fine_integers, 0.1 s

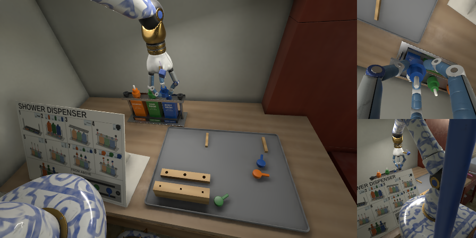R 577 -136 202, -1 0 -100, 12 99 0, 30, tips 0 -23 146, 20 11 146, -20 12 146. Base. Camera 77 -324 538, 71 21 -68, 20 -98 -9
57677,-13598,20233,-1919,-31305,4,2969,0,-2275,14622,2029,1090,14636,-1961,1152,14597,0,0,0

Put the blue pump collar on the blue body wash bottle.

61336,-13113,19707,4644,-31106,36,1511,0,-1078,14137,471,69,13835,-419,320,13822,-5,12,0
